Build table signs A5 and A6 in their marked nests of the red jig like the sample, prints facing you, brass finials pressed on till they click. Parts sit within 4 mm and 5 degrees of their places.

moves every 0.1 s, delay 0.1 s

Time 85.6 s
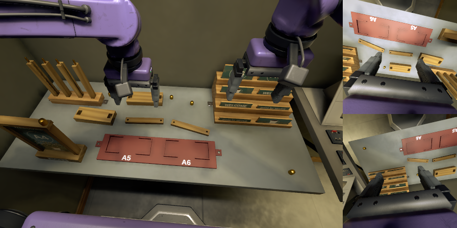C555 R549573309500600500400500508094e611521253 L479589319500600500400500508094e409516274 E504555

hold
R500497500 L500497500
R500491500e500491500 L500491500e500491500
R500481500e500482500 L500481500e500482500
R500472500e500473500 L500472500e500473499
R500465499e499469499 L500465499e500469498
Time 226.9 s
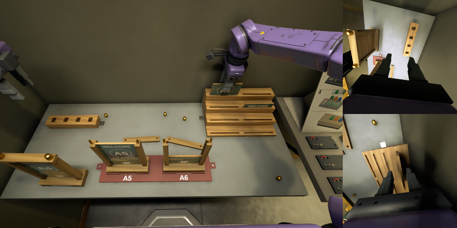C554 R556621369500600508500492600036e595544293 L393589331500600500499500600045e372554252 E499554

hold
R500500500500500500464
hold
hold
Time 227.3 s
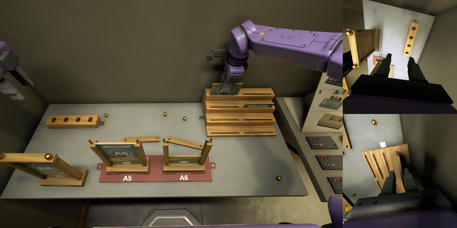C554 R557622369500600508500492600010e595544293 L393589331500600500499500600045e372554252 E499554

hold
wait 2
R499488498
R496477493
R487470481499500500500
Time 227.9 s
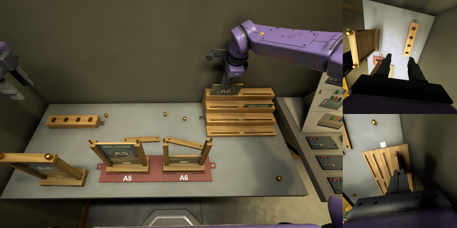C554 R556621369500600508500492600005e595544293 L393589331500600500499500600045e372554252 E499554

R477470467
R467472455498500500500
R462474448498500500500
R459475445497500500500e501475483
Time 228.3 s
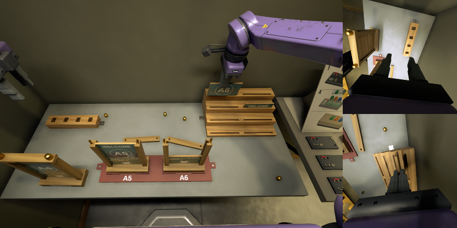C554 R550612359500600508500492600005e597538289 L393589331500600500499500600045e372554252 E499554

R458475443497500500500
R458475443497500500500
R457475442497500500500
R457475443497500500500
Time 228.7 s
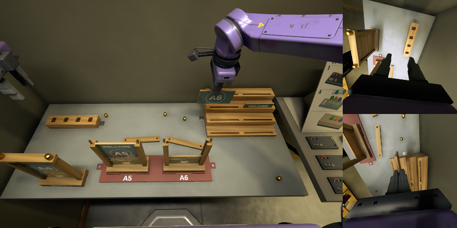C554 R537604343500600505500495600005e597531284 L393589331500600500499500600045e372554252 E499554

R457475443497500500500
R457475443
R458475443497500500500
R458475443
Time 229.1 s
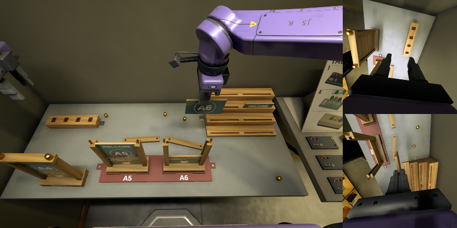C554 R524596326500600503500497600005e594525281 L393589331500600500499500600045e372554252 E499554

R461477445497500500500
R468486450
R478496458
R488502472
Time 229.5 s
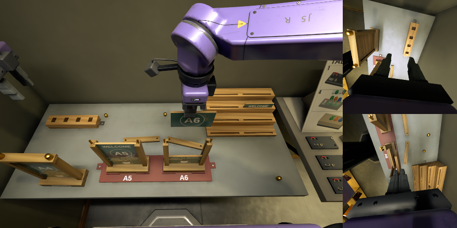C554 R513590309501600501500499600005e590520279 L393589331500600500499500600045e372554252 E499554

hold
hold
hold
hold
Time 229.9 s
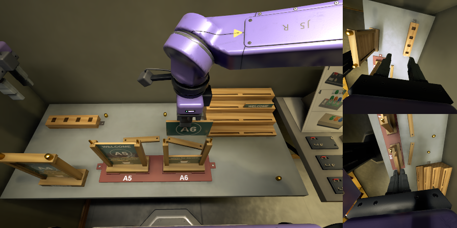C554 R511591304500600500500500600005e589520278 L393589331500600500499500600045e372554252 E499554

R499501493
R499502487
R500503485e501497496
R500503487e501497496
R500503492
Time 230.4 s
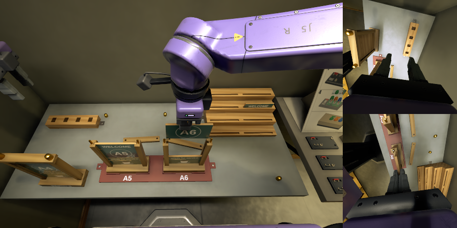C554 R510591301500600500500500600005e589519278 L393589331500600500499500600045e372554252 E499554

R500505496499499500500
R500507499
R500509500
R500507500
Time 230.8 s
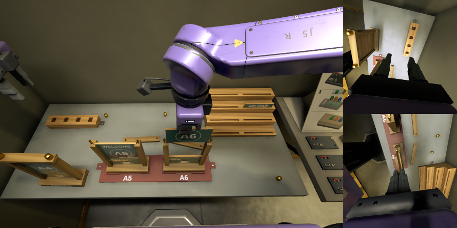C554 R510593300500600500499500600005e589519278 L393589331500600500499500600045e372554252 E499554

hold
hold
hold
hold
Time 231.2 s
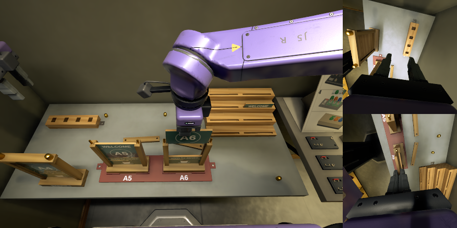C554 R510594300500600500499500600005e589520278 L393589331500600500499500600045e372554252 E499554

R501513500
R501526500
R501544500
R500553500
R500554500
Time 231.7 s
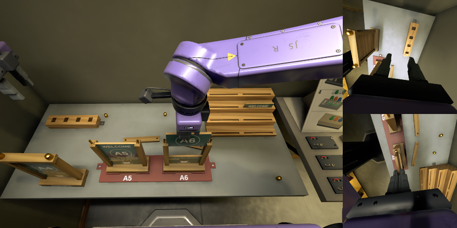C554 R511600300501600500499500600005e588521281 L393589331500600500499500600045e372554252 E499554

R500549500
R500538499
R500527499
R500517499
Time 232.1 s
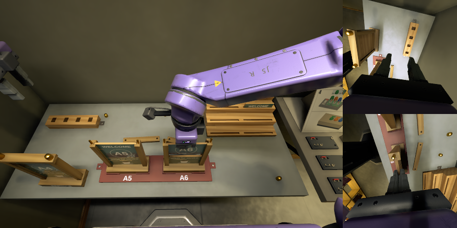C554 R510616300501600499499501600005e586526286 L393589331500600500499500600045e372554252 E499554

R500509500501500501519
hold
hold
hold
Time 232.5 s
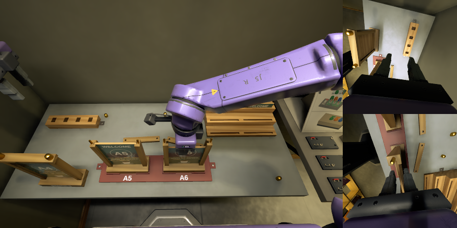C554 R510620300500600500499500600024e585528288 L393589331500600500499500600045e372554252 E499554

hold
hold
R502486501e503493493
R505472503e509488486
R515456509
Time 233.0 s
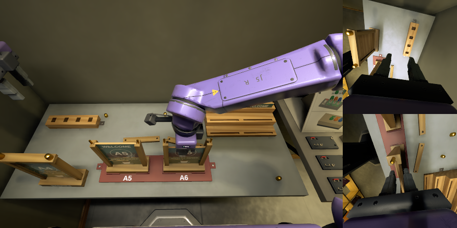C554 R510620300500600500499500600024e585528288 L393589331500600500499500600045e372554252 E499554

R526449515
R538449522
R546455528
R554472532499500499500
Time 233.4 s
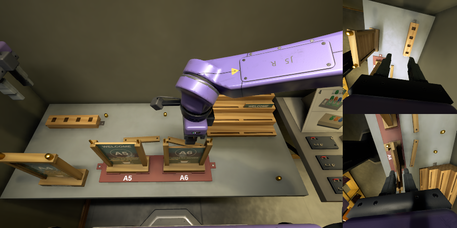C554 R517606303499600501499499600024e593524280 L393589331500600500499500600045e372554252 E499554

R558490535
R561508537
R561520537
R561527537
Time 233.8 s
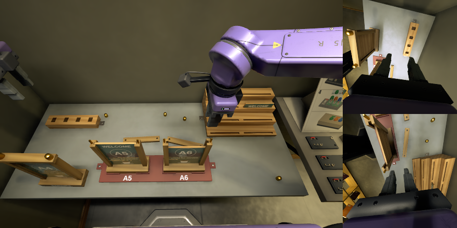C554 R533600313499600500499500600024e605526273 L393589331500600500499500600045e372554252 E499554

R561531536
R561532537
R561532537
R561531537
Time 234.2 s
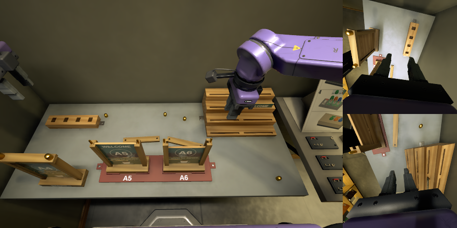C554 R551608324499600499499501600024e612533271 L393589331500600500499500600045e372554252 E499554

R561532536
R562532536
R562532536
R561531536
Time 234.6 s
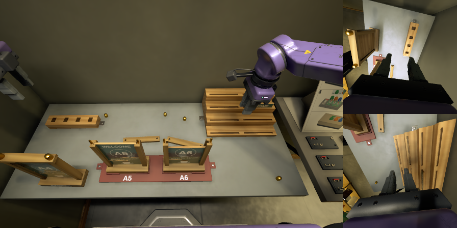C554 R569617335499600499499501600024e617539271 L393589331500600500499500600045e372554252 E499554

R558530535
R551527530
R542522525
R528515516
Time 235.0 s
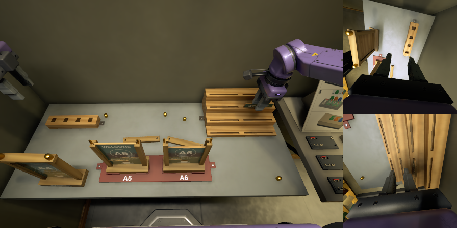C554 R586626346499600499499501600024e618544273 L393589331500600500499500600045e372554252 E499554

hold
R506503503
hold
hold
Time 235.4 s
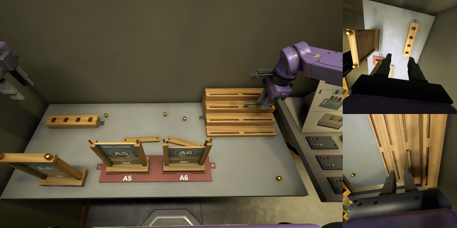C554 R593630350500600500499500600024e617546275 L393589331500600500499500600045e372554252 E499554

hold
R500503511
R500506520500501500500
R499513525
R499518523
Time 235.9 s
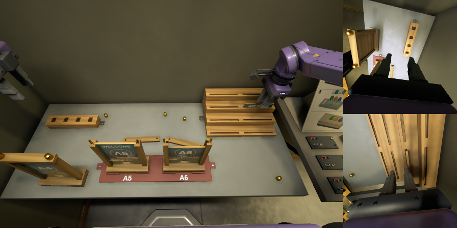C554 R593630352500600500499500600024e616547277 L393589331500600500499500600045e372554252 E499554

R499522515
R500522508
R500517502
R500510501
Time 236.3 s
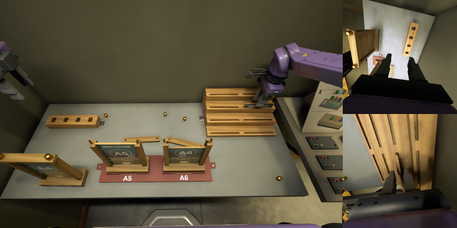C554 R593636358500600499500501600024e612550282 L393589331500600500499500600045e372554252 E499554

hold
R500502500
hold
R500501499500500500476
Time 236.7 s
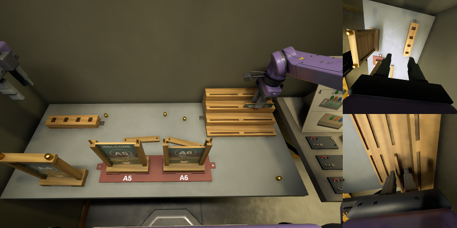C554 R593639358500600500500500600024e612551283 L393589331500600500499500600045e372554252 E499554

hold
R500500500
hold
hold
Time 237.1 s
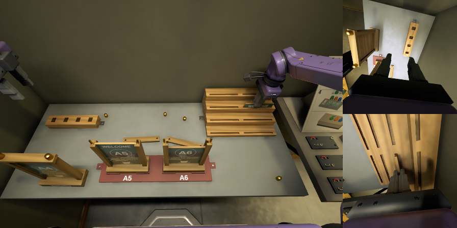C554 R593639358500600500500500600005e612551283 L393589331500600500499500600045e372554252 E499554

hold
R499488499
R495477496
R482470488
R467470479
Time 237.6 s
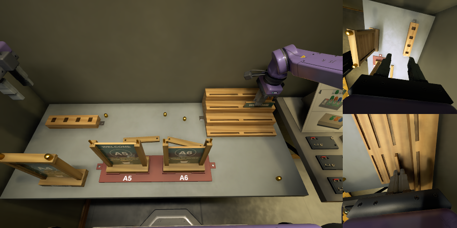C554 R592635358500600500500500600005e612550282 L393589331500600500499500600045e372554252 E499554

R454473471
R446474467
R442475465e497479491
R441475463e494478493
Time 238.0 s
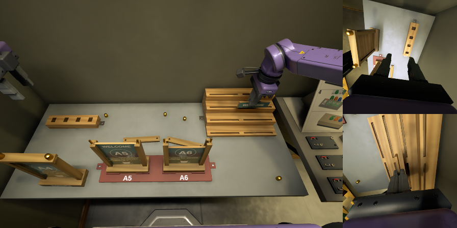C554 R579627350500600500500500600005e614545279 L393589331500600500499500600045e372554252 E499554

R441475463
R441475462
R441475463
R441475463
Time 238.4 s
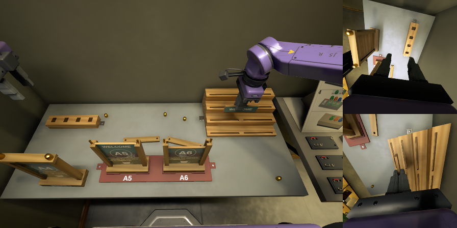C554 R561620339501600500500500600005e612538277 L393589331500600500499500600045e372554252 E499554

R441475463
R440475462
R440475462
R440475463
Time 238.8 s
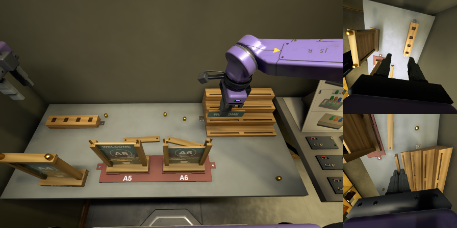C554 R543612328501600500500500600005e607533277 L393589331500600500499500600045e372554252 E499554

R441475463
R441475463
R442476463
R444478464
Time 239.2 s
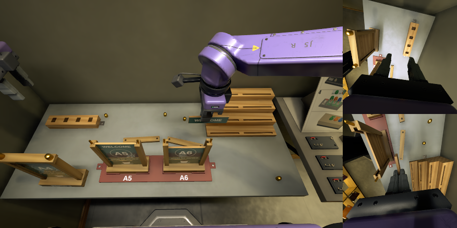C554 R525604316501600500500500600005e598527280 L393589331500600500499500600045e372554252 E499554

R454486466e471486504
R467495469
R482501478
hold
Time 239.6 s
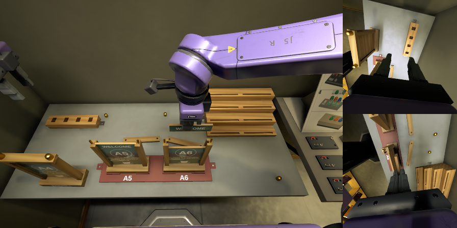C554 R512600306501600500500500600005e589522281 L393589331500600500499500600045e373554252 E499554

hold
hold
hold
R499500500
R499500499
